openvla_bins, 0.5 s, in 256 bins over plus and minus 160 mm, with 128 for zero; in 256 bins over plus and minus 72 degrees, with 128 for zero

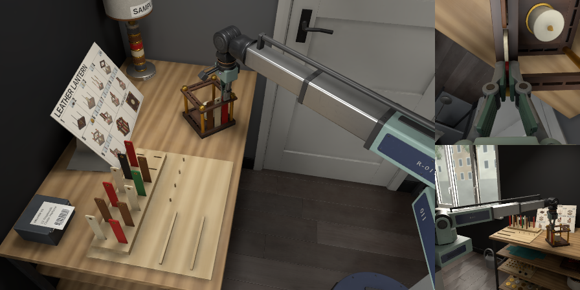R 29 -183 1193, -1 67 74, -53 -63 56, 3. Base. Camera 917, 1 -68 -74

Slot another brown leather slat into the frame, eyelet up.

128 121 121 128 128 128 58 128 128 128
